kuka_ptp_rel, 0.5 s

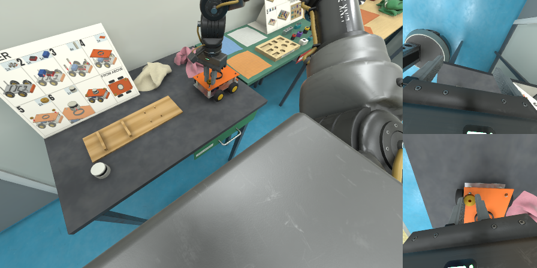R joints 119 44 -130 100 -69 17 -145, 526 -388 894, 0 0 -100, 96 29 0, 23. L joints 135 52 -132 116 -74 21 -118, 450 400 961, 0 0 -100, 100 9 0, 110. Torso joints 643. Base. Head -36 58. Camera 107 -41 1324, 43 -31 -84, -58 -81 0

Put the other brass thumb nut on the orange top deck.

R: PTP_REL {A1 -1.55, A2 0.22, A3 0.36, A4 -0.09, A5 0.56, A6 -1.17, A7 0.01}
R: GRIP(0.0)
L: PTP_REL {A1 -0.09, A2 -0.02, A3 0.00, A4 0.02, A5 0.06, A6 -0.08, A7 0.06}
